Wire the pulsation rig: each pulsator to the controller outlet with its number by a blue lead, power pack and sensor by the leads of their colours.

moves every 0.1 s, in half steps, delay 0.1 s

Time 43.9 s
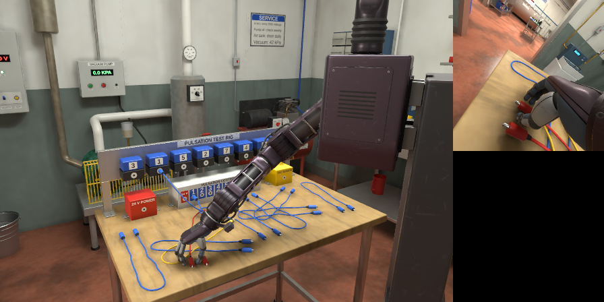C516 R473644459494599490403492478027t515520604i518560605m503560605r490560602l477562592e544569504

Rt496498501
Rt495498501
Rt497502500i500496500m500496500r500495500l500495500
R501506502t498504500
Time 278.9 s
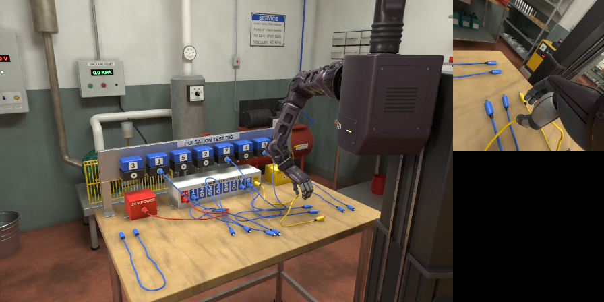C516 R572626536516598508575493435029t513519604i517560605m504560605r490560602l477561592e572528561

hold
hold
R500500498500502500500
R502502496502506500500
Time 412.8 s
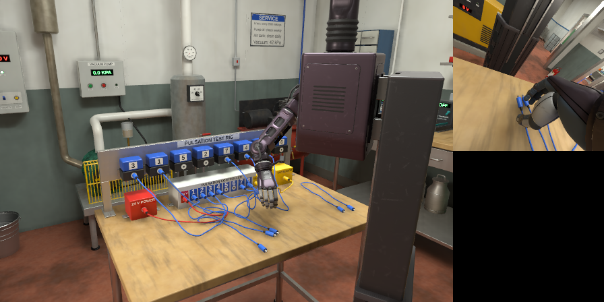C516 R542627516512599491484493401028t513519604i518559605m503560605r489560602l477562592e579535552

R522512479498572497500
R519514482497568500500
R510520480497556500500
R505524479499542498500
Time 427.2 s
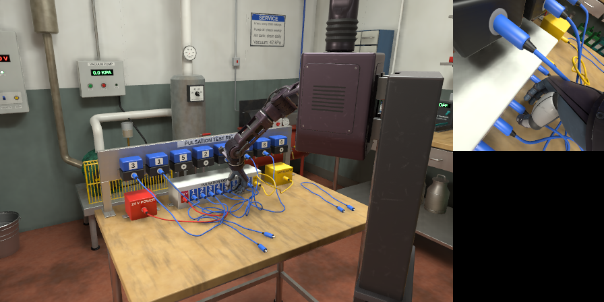C516 R506633568457590499575537554028t512519604i518559605m503560605r489560602l477562591e555537548

R535438450
R535426443500504500500
R529426444500514500500
R521438450499526498500
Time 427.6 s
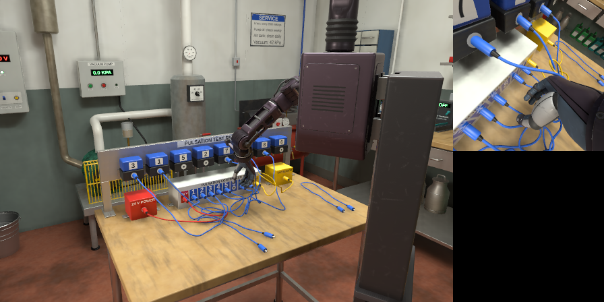C516 R514617556456590501577537551028t512519604i518559605m503560605r489560602l477562591e565528553

R513462453497542500500
R506486456497556500500e478498496
R504504458497566500500e461496494
R501512457497572500500e459506491
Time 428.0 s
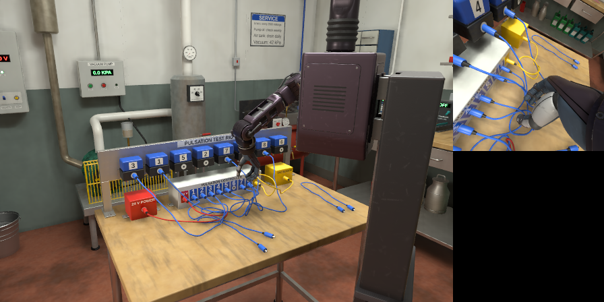C516 R516612549459590513590537524028t512519604i518559605m503560605r489560602l477562591e562526552

R501516457497572500500e464504491
R504516458497574500500e469508491
R503514460497574500500e480512492
R503514460497574502500e491518494
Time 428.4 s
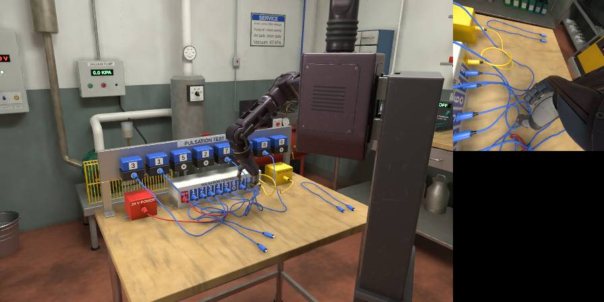C516 R517616541471591531589537474028t512519604i518559605m503560605r489560602l477562591e555528550

R502514459497572502500e496520495
R504516458497574502500e499522496
R506516454494574499500
R511514447493572497500
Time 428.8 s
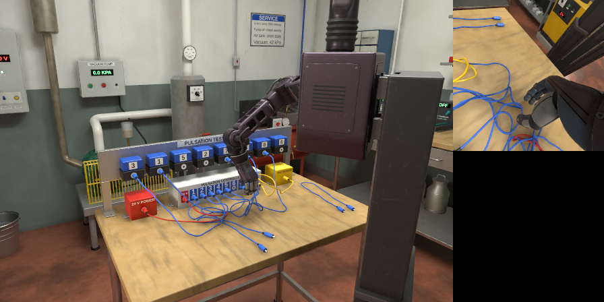C516 R518619533490591539562537431028t512519604i518559605m503560605r489560602l477562591e555532549

R515514439488572497500
R520514432483572497500
R523514429482572498500
R526514427481570501500
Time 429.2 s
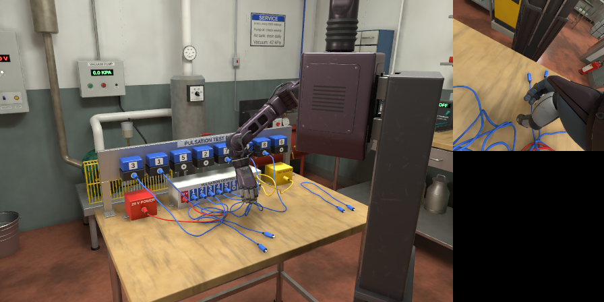C516 R522623520511595530519528406028t512519604i518559605m503560605r489560602l477562591e560537550

R527514428481570504500
R527514428480572507500
R529516427481572508500
R530516426484572512500
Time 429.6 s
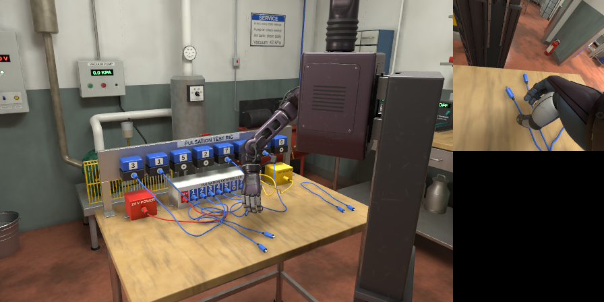C516 R528626504519598509468514406028t512519604i518559605m503560605r489560602l477562591e572541550

R526512437487560512500
R517508455490540510500
R511506467493528507500
R507506473495524506500
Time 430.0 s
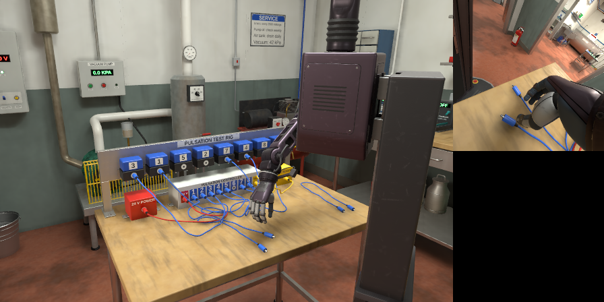C516 R533628493512599494435503424028t512519604i518559605m503560605r489560602l477562591e583546548

R508506470495524506500e558538475
R508506470495524506500e578554458
R507512473496524505500e585564441
R504518472499524506500e580564430
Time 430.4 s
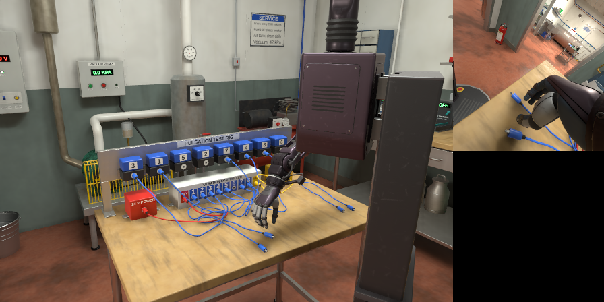C516 R534630487506599489422498437028t512519604i518559605m503560605r489560602l477562591e597557540

R502520472499524506500e570560427
R497522475498518504500e547548436
R492524481500512503500e525536452
R490518490e509524469
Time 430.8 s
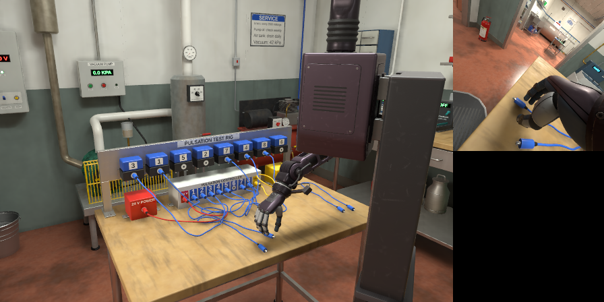C516 R534634481501599486414494449028t512519604i518559605m503560605r489560602l477562591e607567527

R491512494e504514482
Re501506492
hold
hold
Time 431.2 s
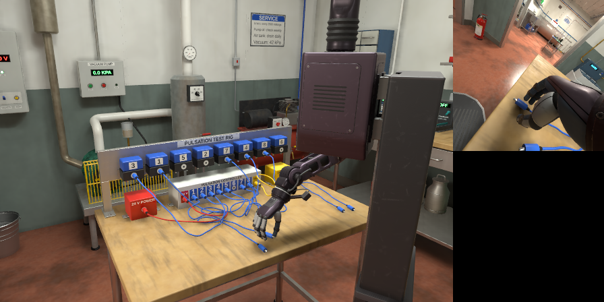C516 R533636481500599487413494450028t512519604i518559605m503560605r489560602l477562591e608569524

hold
hold
hold
R497500500
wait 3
R495504496
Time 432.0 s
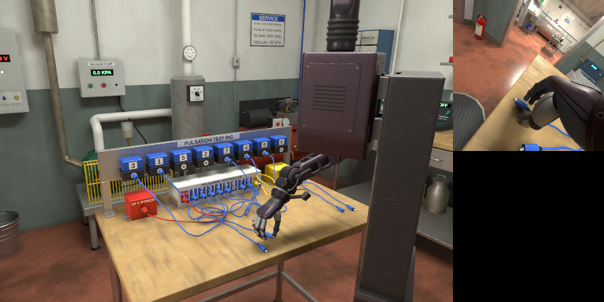C516 R533636481501599487414494450028t512519604i518559605m503560605r489560602l477562591e608569524

R488510494e499514486
R480520490500502500500e496528471
R473528487500504500500e492536461
R476532488e491534460
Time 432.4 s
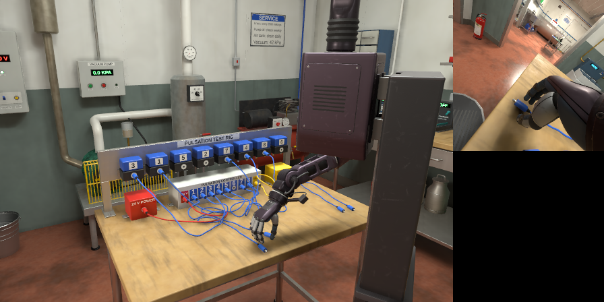C516 R529640479500599486413494451028t512519604i518559605m503560605r489560602l477562591e606575519

R483528493501502502500e494526465
R491520494e498516474
R495512496e500510483
R497506500e501504492
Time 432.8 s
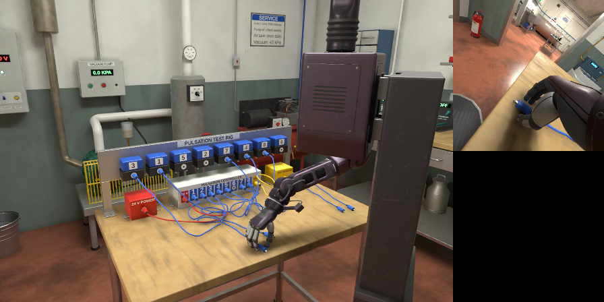C516 R527644478499599487412493452028t513519604i518559605m503560605r489560602l477562591e605579513

Re500502497
hold
hold
Rt500504500i500496500m500495500r500495500l500495500
R499502498e503502493
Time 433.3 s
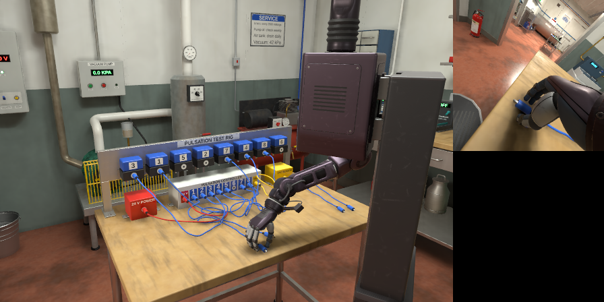C516 R527644478500599487412493452025t513520604i518557605m503558605r489558602l477559592e606579513

Ri500496500m500495500r500495500l500495500e504502492
Rt499504500i500496500m500495500r500495500l500495500
Ri500496500m500495500r500495500l500495500
Rt500504500i500496500m500495500r500495500l500495500
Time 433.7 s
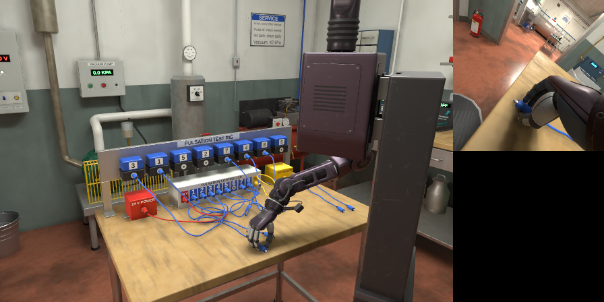C516 R527644478500599487412493452017t513522604i518552605m503551605r489551602l477553592e606579512

Rt500505500i500495500m500495500r500495500l500495500
Rt500505500i500495500m500495500r500495500l500495500
Rt500505500i500495500m500494500r500495500l500495500
Rt500501500i500495500m500500499r500495500l500495500
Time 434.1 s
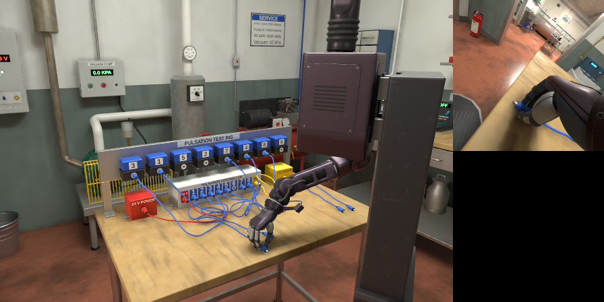C516 R527644478499599487412493452011t513524605i518548606m503548606r489546602l477548592e606579512

Rt500508498i500497499m500498499r500496500
Rt501516495i500495497m500496498
Rt502521492i499493496m500494497
Rt502521493i499490496m501493497r501497499l500498500
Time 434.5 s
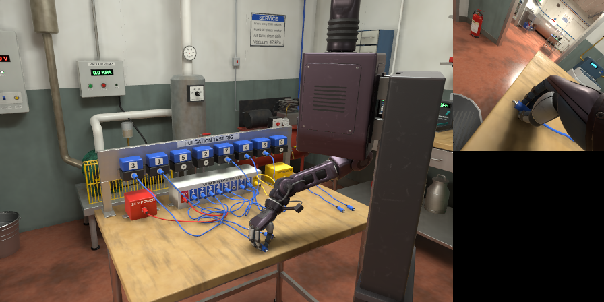C516 R527645478499599487412493452009t513526604i518548605m503547605r489543603l477544592e606579512

hold
hold
hold
hold
hold
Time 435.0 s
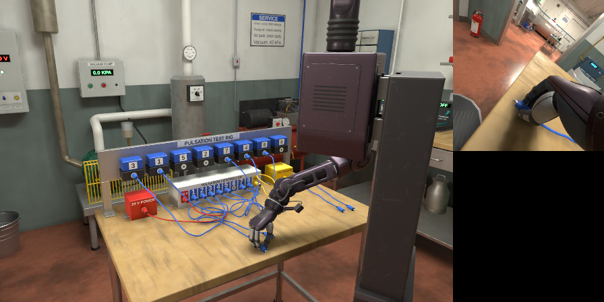C516 R527645478499599487412493452008t514527604i517548605m504547605r490542602l477542592e606579512

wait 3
R498502501
R496500505e500502497
R491498514e496502501
R484494526
R481486531
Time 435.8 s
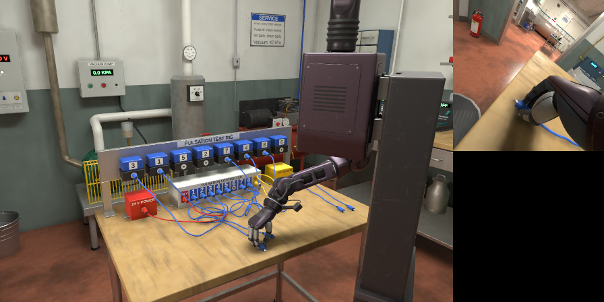C516 R525644481499599487412493452008t515527604i517548606m504547606r490542602l477542592e605579512

R483476527
R487472517
R493478507
R497488502
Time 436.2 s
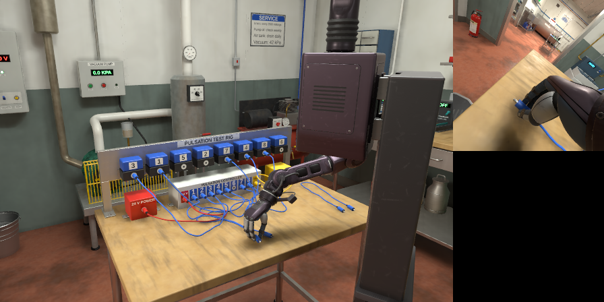C516 R523639485499599487412493452008t515527604i517549606m504547606r490542602l477542592e604578516

R498496501
hold
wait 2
R497498500502496499500
R495496504500490497500
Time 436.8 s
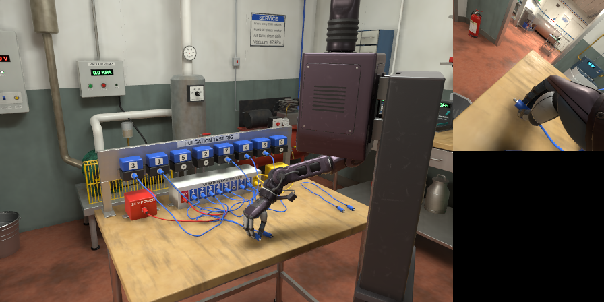C516 R523639486500599487413493452008t515527604i517549606m504547606r490542602l477542592e604578516

R491492514504478495500
R485488523506466491500
R480484534509452489500
R478478541511440487500
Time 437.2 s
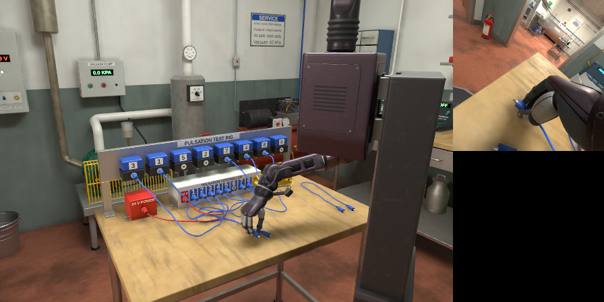C516 R521637489506599491423499436008t515527605i517549606m504547606r490542602l477542592e595576524

R476476542513434488500
R474474543517432490500e410474543
R474474543519430492500e409458549
R477474546520432493500e411446547
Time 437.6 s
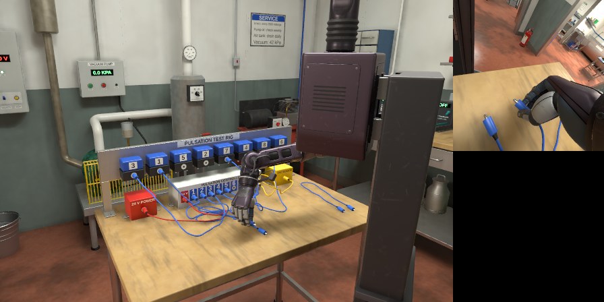C516 R516632499514599507462512408008t515527604i517549606m504547606r490542602l477542592e576570533

R478474545519432496500e416442541
R480476544520432498500e425442532
R480476544520432500500e434440528
R478474545518430504500e442436525
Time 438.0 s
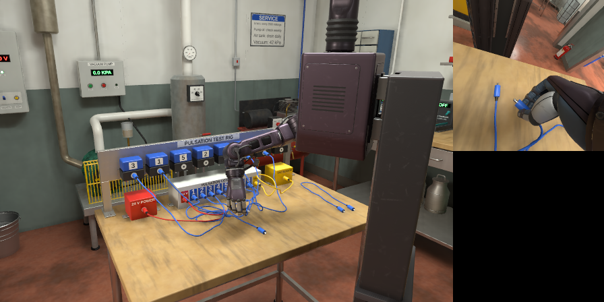C516 R511626511506595530517528406008t515527604i517549606m504547606r490542602l477542592e560557540

R480474544514430505500e449436522
R481474546511430505500e457434519
R482474550508430504500e462434515
R482474550504430502500e464434511
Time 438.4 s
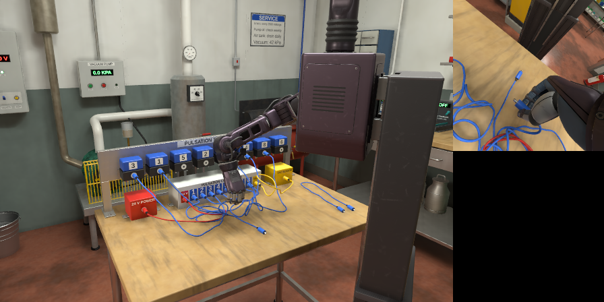C516 R506621522485592535560537429008t515527604i517549606m504547606r490542602l477542592e551544544

R479474550503430500500e467432509
R479474550500428500500e466434505
R480474551500428500500e472436503
R479472552500428500500e478446501
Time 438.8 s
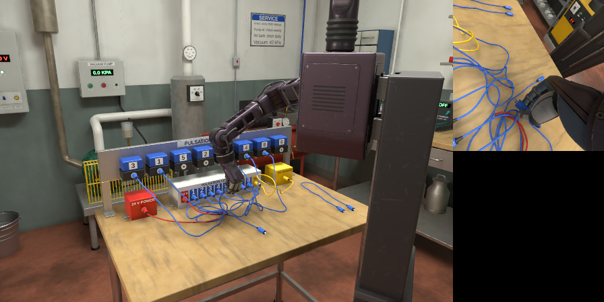C516 R502616532470592525585537463008t515527604i517549606m504547606r490542602l477542592e544529546

R479472552502428499500e495462504
R479472552500428500500e507474507
R480474551501432502500e510478507
R479476552501434502500
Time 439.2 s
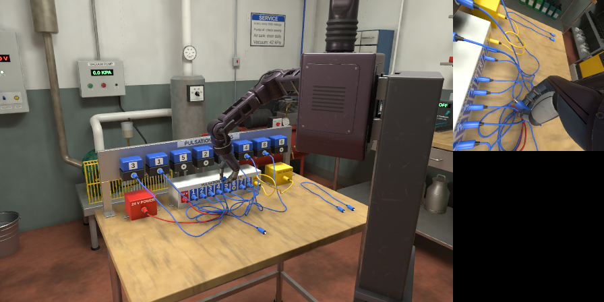C516 R497610543462592507592538510008t515527604i517549606m504547606r490542602l477542592e544523547

R476480549501444502500
R477488544502458499500
R480492537502474499500
R484496526500488500500
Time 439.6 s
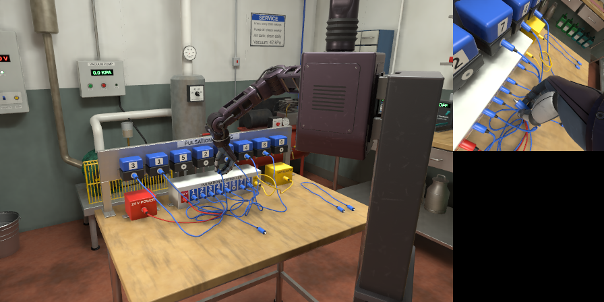C516 R492607553462592493582537543008t515527604i517549606m504547606r490542602l477542592e545521547

R491500514
R496500505
R499498498501500502500
R500498497
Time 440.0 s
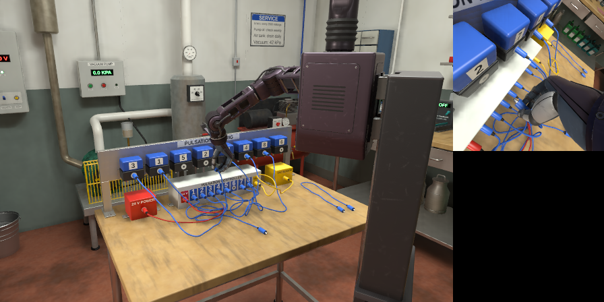C516 R490607556462592492581538545008t515527604i517549606m504547606r490542602l477542592e544522547

hold
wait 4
R502498496
hold
hold
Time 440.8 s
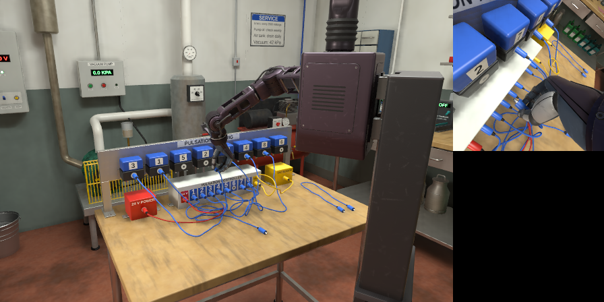C516 R490607556461592492581538545008t515527604i517549606m504547606r490542602l477542592e544522547

hold
R497498502500498500500
R494498509500496500500
R488498524500492500500
R481498536502488499500
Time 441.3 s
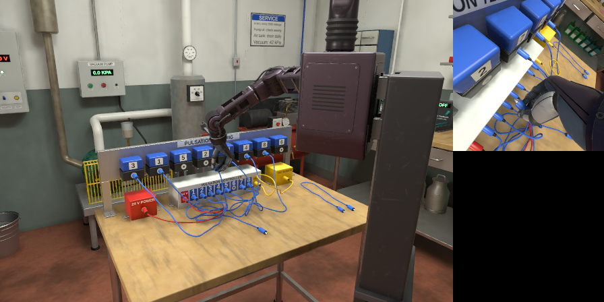C516 R489607559462592491579538548008t515527604i517549606m504547606r490542602l477542592e543522546

R479496542503486500500
R479496542501488502500
R481498536501490502500
R486498528
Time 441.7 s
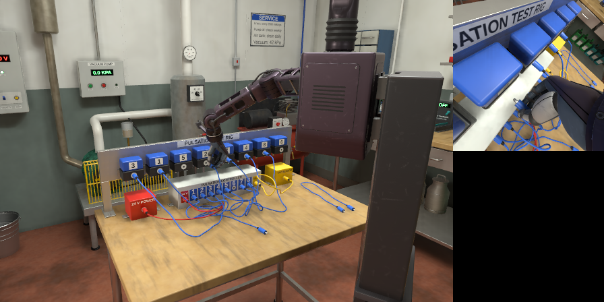C516 R485607568462592488575538555008t515527604i517549606m504547606r490542602l477542592e540525545

R490498520503496500500
R492498513
R495498506500500500500
R498498504
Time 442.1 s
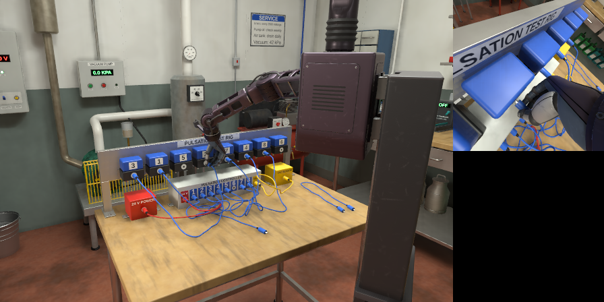C516 R483607571463592488574537556008t514527605i517548606m504547606r490542602l477542592e538527543

hold
hold
R497498502t501524491i499486495m500492497r500497499
Rt503534482i499480491m500488494r500496498
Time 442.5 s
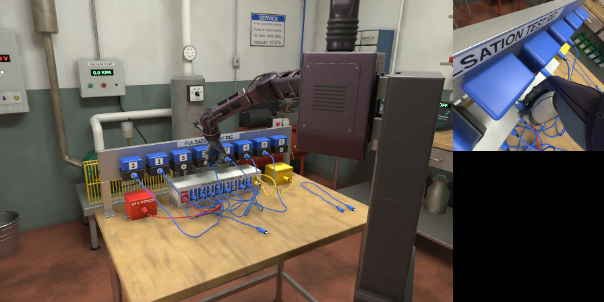C516 R483607571463592487574538556008t514527605i517548606m504547606r490542602l477542592e538527543

R495496504503500500500t504538479i499478490m500487494r501495497l500499500
R494496505t505538478i499478489m501487493r501495497
R490496507t505538478
R488498511t505539478i498476488m502486493r501496498l500499500
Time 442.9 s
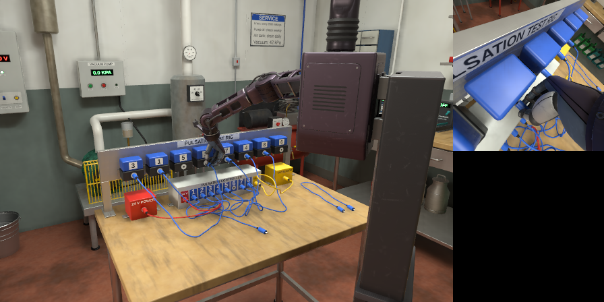C516 R482607572463592488574537556007t514528604i518548606m505547606r489541602l477542592e537527542

R483496515
R482496516
R483496517
R482496520
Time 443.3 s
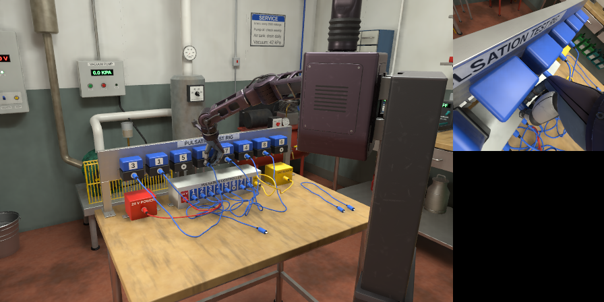C516 R481607573463592488574537556007t512528604i518549606m500546606r490541601l477541592e535529541

hold
R488496514
R487498517
R489498515502502503500
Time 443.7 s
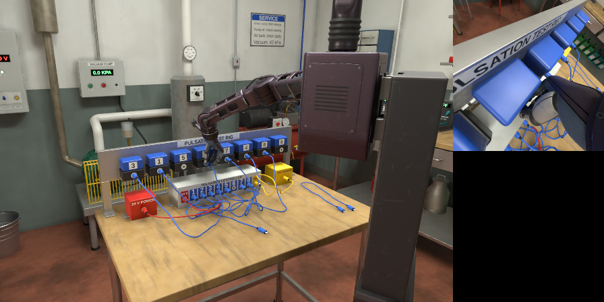C516 R481607574464592488574537556007t511528604i518549606m500547606r490541602l477541592e534530540

R493498507
R499500498
R503500490501500502500
R508500484
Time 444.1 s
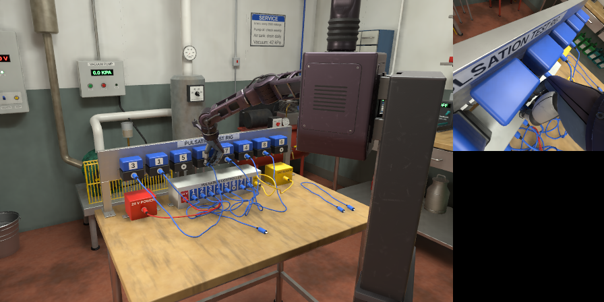C516 R481607573462592488574537556007t513528604i518548606m500546606r490541601l477541592e537528542

hold
R506498488
hold
hold
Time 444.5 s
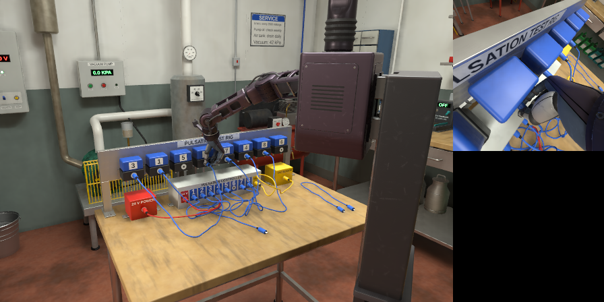C516 R482607573462592489574537556007t515528604i519549606m500546606r490539601l477541592e538527543

R502496496500500500500
hold
hold
hold
R502498496
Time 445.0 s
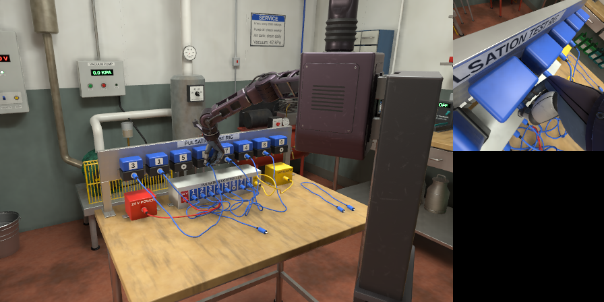C516 R482607573462592489573538557007t515528604i519549606m500546606r490539601l477541592e538527543

hold
hold
hold
R500498497
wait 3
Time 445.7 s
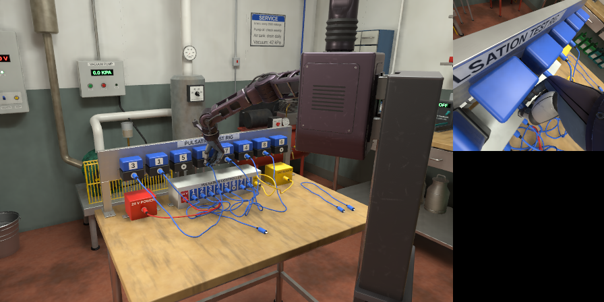C516 R481607573462592489574537556007t515528604i519549606m500546606r490539601l477541592e537527542

hold
Rt503537480i497477489m504487493r500500499
Rt500522491i498489495m503495496r500505501l498507501
Rt498501499i499504499m503509500r499515502l498516501
Rt498491500i500510499m502511500r499519502l500518500
Rt499489500i499510499m501512499r500512500l501512499
Rt499490500m501508499r500508500l501507499
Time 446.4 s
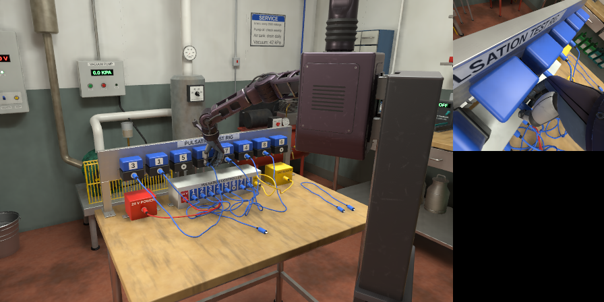C516 R481607573462592489574537556022t513522604i518557605m503557606r489557602l476558592e537527542

Rt500496500i500503500m501503499l501504500
Rt500500501
R504498495t500501500i500499500
R507494493t500501500i500499500
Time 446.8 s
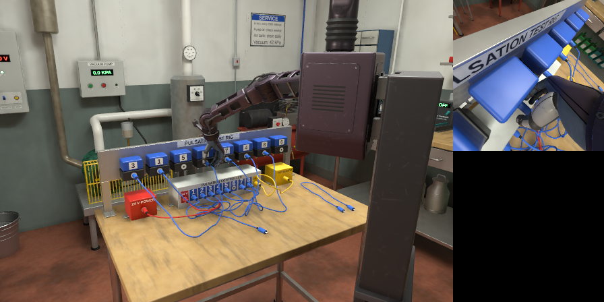C516 R482607573462592489574537556029t513518605i518560605m504560605r489560602l477562592e538527543

R512488489499500498500
R517480485
R524474478500504500500
R531470465502510499500
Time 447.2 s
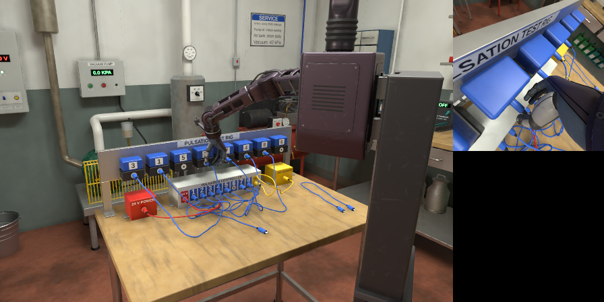C516 R485603570462592489574537555028t513519604i518560605m504560605r489560602l477562592e542523546

R539476452502520496500
R542490442502534496500
R541504441503550493500
R539516445501562492500e486496495
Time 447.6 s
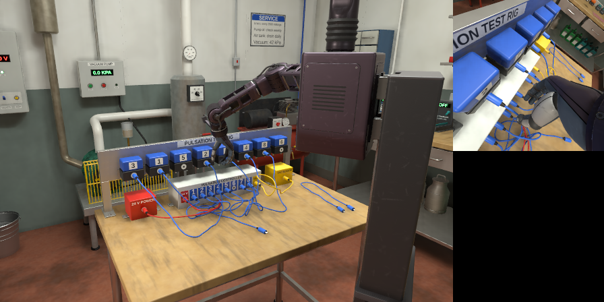C516 R494601560464593500587534537028t513519604i518560605m504560605r489560602l477562592e546519548

R537524449502568489500e477498489
R538524450501572487500
R539524452499572488500
R538526453497572490500
